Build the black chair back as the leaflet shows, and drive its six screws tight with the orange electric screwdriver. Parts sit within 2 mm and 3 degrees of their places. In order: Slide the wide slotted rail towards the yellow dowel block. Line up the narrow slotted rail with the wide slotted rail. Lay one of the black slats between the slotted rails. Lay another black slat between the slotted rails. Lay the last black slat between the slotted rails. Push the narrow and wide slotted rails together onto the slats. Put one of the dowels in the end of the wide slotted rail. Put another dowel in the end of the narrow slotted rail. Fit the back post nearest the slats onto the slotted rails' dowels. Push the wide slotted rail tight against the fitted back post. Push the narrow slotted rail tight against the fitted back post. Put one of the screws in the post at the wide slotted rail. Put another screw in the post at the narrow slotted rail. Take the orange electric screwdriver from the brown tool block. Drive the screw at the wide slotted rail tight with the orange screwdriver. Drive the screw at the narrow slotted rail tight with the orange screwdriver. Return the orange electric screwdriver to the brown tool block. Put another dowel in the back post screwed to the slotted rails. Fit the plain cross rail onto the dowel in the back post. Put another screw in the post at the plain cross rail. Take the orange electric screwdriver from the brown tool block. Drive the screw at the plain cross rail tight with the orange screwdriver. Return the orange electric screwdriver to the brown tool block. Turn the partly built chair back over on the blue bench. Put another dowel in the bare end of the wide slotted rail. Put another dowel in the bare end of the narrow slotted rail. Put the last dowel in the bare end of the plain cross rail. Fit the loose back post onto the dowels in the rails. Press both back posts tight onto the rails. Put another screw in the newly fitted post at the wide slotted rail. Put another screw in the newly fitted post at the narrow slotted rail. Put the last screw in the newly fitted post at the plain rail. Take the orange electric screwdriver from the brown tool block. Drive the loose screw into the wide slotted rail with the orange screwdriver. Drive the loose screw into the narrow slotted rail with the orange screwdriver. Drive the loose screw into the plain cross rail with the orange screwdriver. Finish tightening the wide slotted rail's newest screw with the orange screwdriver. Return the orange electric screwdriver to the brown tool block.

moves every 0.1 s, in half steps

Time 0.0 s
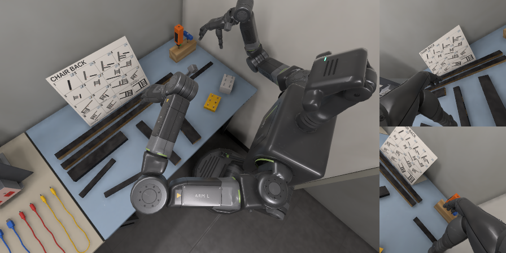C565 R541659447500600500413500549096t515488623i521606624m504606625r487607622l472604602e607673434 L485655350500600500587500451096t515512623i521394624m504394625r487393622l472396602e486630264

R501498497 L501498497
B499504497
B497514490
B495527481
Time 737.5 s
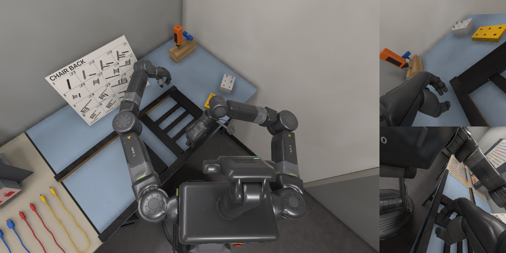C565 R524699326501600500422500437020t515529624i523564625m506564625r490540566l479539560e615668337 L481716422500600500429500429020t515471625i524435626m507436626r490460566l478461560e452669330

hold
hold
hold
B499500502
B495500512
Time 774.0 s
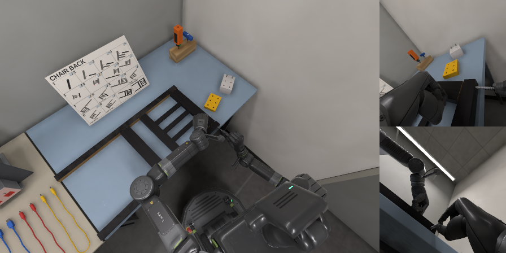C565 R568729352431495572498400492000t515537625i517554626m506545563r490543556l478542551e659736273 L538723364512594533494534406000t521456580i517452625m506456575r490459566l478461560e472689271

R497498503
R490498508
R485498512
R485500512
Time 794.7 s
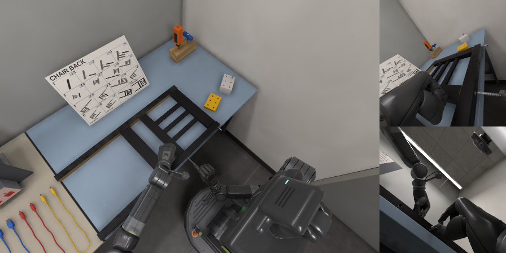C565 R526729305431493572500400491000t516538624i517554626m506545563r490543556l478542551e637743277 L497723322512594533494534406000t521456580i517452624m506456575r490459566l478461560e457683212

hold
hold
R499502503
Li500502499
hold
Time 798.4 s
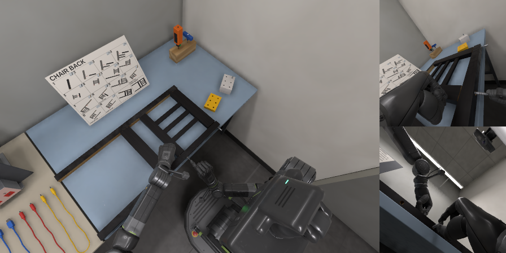C565 R522729309430493572500400491000t516538624i517554626m506545563r490543556l478542551e633744278 L497723322512594533494534406000t521456580i517452624m506456575r490459566l478461560e457683212

R488500513
R490500513
R493498509
hold
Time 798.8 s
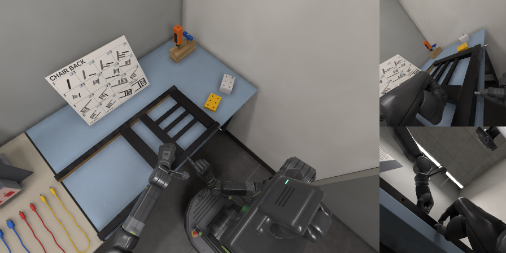C565 R520729311431493572500400491000t516538624i517554626m506545563r490543556l478542551e631744279 L497723322512594533494534406000t521456580i517452624m506456575r490459566l478461560e457683212

hold
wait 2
R500500500
hold
R500500500
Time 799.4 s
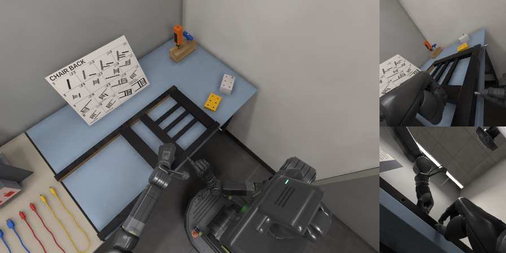C565 R520729311431493572500400491000t516538624i517554626m506545563r490543556l478542551e631744279 L497723322512594533494534406000t521456580i517452624m506456575r490459566l478461560e457683212

R500500500
hold
hold
Rt500504499i500495499 L502504499
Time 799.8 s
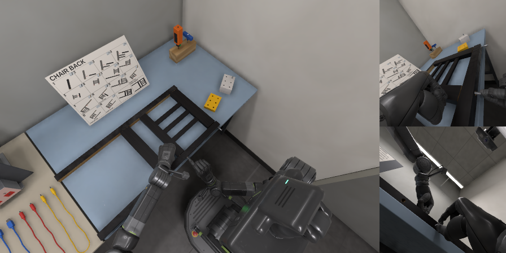C565 R520729311431493572500400491000t516538624i517554626m506545563r490543556l478542551e631744279 L497723322512594533494534406000t521456580i517452624m506456575r490459566l478461560e457683212

Rt501500500i500499500 L502494499i501505498e497486503
Rt500499500i500501500 L502476499
Rt500498500i500501500 L500460500
Rt500498500i500502500 L500458500i499497501
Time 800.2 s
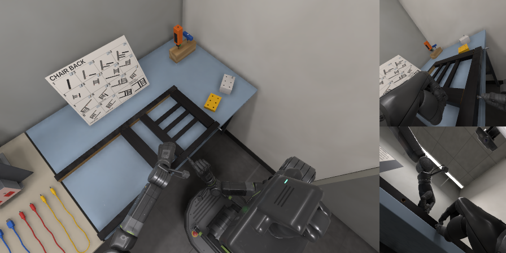C565 R520729311431493572500400491000t516536624i517556626m506545563r490543556l478542551e631744279 L497718322512594532494533406000t521456580i518456623m506456575r490459566l478461560e456679213

Rt500497500i500503500 L502468499i499495502
Rt500492500i499510499m500500503r500498503l501498502 L503482501
Rt500492500m500499504r500499503l500499503 Li500498501
Rt500495500m500499508r500498507l501498505
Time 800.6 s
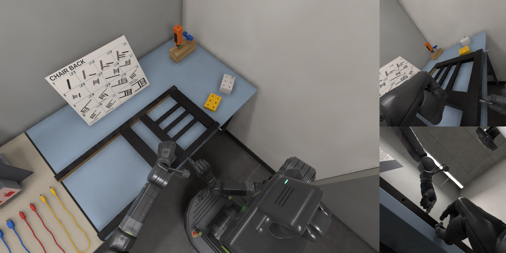C565 R520729311431493572500400491011t515528624i516564625m506544566r490542559l478541553e631744279 L497715322512594532494533406000t521456580i517452625m506456575r490459566l478461560e456677213

Ri499503500l500499503
R504498499r500500504 L499498496
R516496487m500500502r500500502l500500502 L484496483
R528486474m500500502r500500502 L466496464
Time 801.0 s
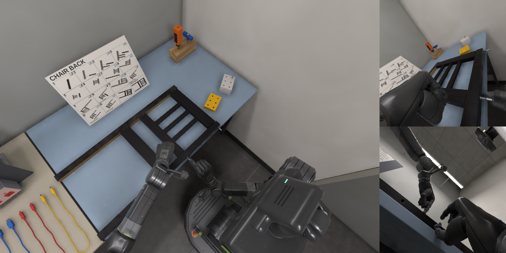C565 R522728309430494572500400491012t515528624i515566626m507543571r490541564l478540557e632744278 L495715320512594532494533406000t521456580i518452624m506456575r490459566l478461560e455676211

R530458473m500500502 L447494443
R525434486500498500500i500499500m500500503r500499502l501499503 L433492430
R518424523493492498500t500504500i500495499m500500501r500499500l501499501e534490510 L430492427e508468406
R516428562485484495500t500501500i500499500m500500501r500500501l500499502 L433492430e512472416
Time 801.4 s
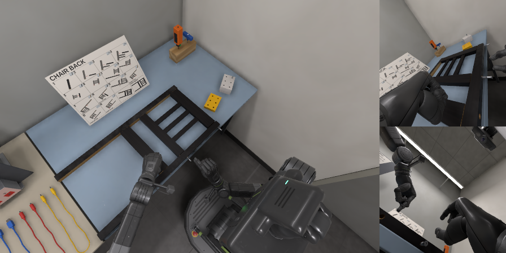C565 R526715310428497569499400494009t516529624i515564625m507543574r490540566l479539559e639742276 L481714305512594532494533406000t521456580i518452624m506456575r490459566l478461560e456671193

R514440589483478494500 L450494449500500500500e512482437
R513452603481474495500 L467498466
R511456608478474494500 L485498484
R509458608478474494500 L494498496
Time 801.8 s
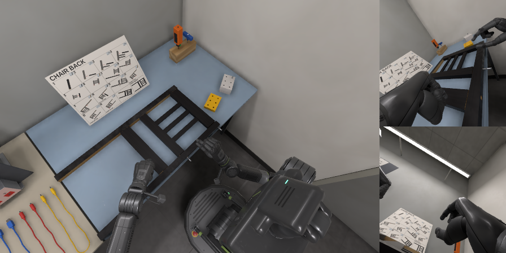C565 R528706331416510554493401508010t515529624i516565626m507543574r490541566l478539560e645740287 L475713299512594532494533406000t521456580i518452624m506456575r490459566l478461560e457669184

R511458608478474494500
R511458610478474494500
R510458612476474494500
R509458610476474494500
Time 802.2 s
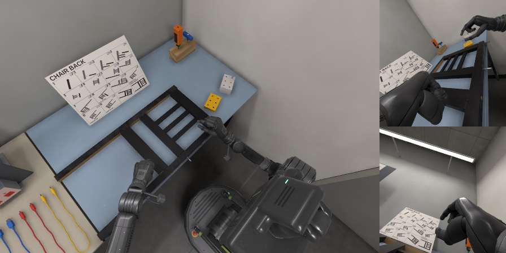C565 R529698349409520537487403520010t515529624i516565626m507543574r490541566l478539560e643740299 L474713299512594532494533406000t521456580i518452624m506456575r490459566l478461560e457669184

R509458610478474494500
R510460612478474494500e474478597
R510460612477476492500e485462609
R512460611477476492500
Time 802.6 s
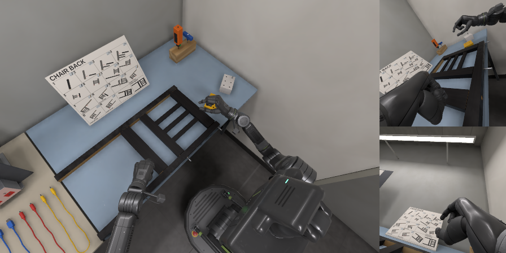C565 R531689374405530512475409533010t515529624i516565626m507543574r490541566l478539560e636736317 L474713299512594532494533406000t521456580i518452624m506456575r490459566l478461560e457669184

R509460610477476492500
R509458610478474494500
R511460608479476491500
R515462608480478488500
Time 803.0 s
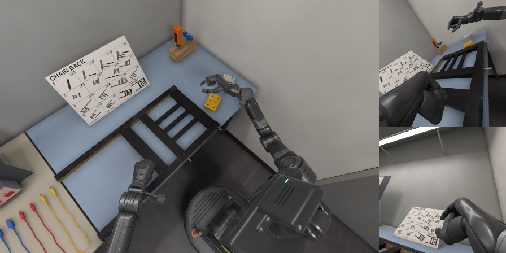C565 R533682397407536489463417542010t515529624i516565626m507543574r490541566l478539560e630724338 L474713299512594532494533406000t521456580i518452624m506456575r490459566l478461560e457669184

R526472604481484480500
R537484593484492472500
R547496580489500468500
R551508564494504464500
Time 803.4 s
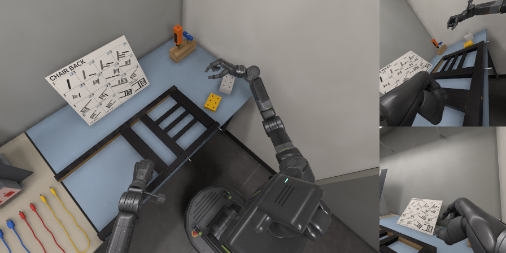C565 R542680415417551479446431547010t515529624i516565626m507543574r490541566l478539560e628707353 L474713299512594532494533406000t521456580i518452624m506456575r490459566l478461560e458669184

R552516550498508462500
R552518539502512462500
R549522530503514464500
R548520528505514464500
